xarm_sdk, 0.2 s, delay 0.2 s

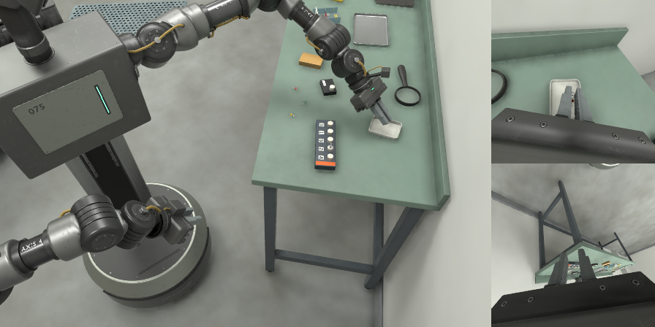R 460 122 950, -17 62 -76, -98 -18 8, 20. L 468 781 872, 74 21 -64, 27 -96 0, 8. Camera 938 11 1811, -50 29 -81, 55 83 -5
right.set_servo_cartesian([459.6, 122.5, 949.5, 174.3, 39.8, -83.5])
right.set_gripper_position(158)
left.set_servo_cartesian([468.4, 781.3, 871.8, 179.9, -50.1, 16.0])
left.set_gripper_position(59)

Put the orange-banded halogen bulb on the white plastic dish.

right.set_servo_cartesian([459.3, 122.4, 949.6, 174.3, 39.8, -83.5])
left.set_servo_cartesian([470.7, 788.8, 866.4, 179.9, -50.1, 17.8])
left.set_gripper_position(0)
